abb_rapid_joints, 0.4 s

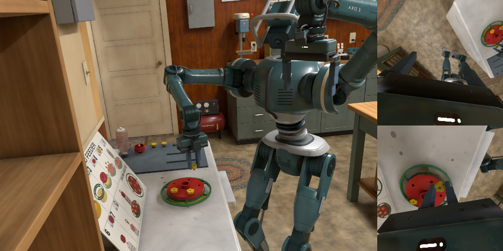R joints 101 30 -112 98 -83 72 -7, 464 -120 94, 0 0 -100, -95 32 0, 24. L joints -22 142 39 78 135 -103 22, 435 318 443, 0 0 -100, 0 -100 0, 110. Torso joints 420. Base. Camera 1187 716 653, -61 -72 -34, -74 67 -8
T_ROB_R: MoveAbsJ [101.0,30.5,-112.4,98.1,-82.7,72.4,-6.9], vmax, fine, tool0;
T_ROB_R: g_MoveTo 24.2;
T_ROB_L: MoveAbsJ [-22.4,141.7,39.5,77.9,135.3,-102.7,21.6], vmax, fine, tool0;
T_ROB_L: g_MoveTo 110.0;
Set_torso [420.2];
Set_base [0.0,0.0,0.0];

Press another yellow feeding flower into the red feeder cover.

T_ROB_R: MoveAbsJ [96.9,19.4,-111.0,85.3,-81.5,71.8,-6.1], vmax, fine, tool0;
T_ROB_R: g_MoveTo 0.3;
T_ROB_L: MoveAbsJ [-22.4,141.7,39.5,78.0,135.4,-102.6,21.6], vmax, fine, tool0;
Set_base [-0.1,-0.1,0.0];
